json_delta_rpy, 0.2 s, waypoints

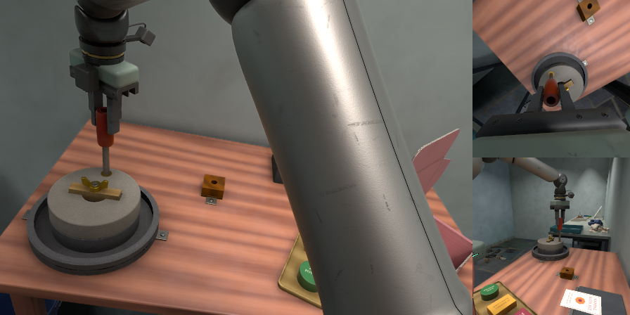R 511 389 1003, 1 0 -100, -50 -87 0, 30. Camera -54 196 1363, 82 -7 -56, 4 -98 18

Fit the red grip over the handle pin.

{"arm": {"position": {"x": 0.0, "y": 0.0, "z": -12.0}, "rotation": {"roll": 0.4, "pitch": -0.3, "yaw": 0.0}, "grip": 0.00}}
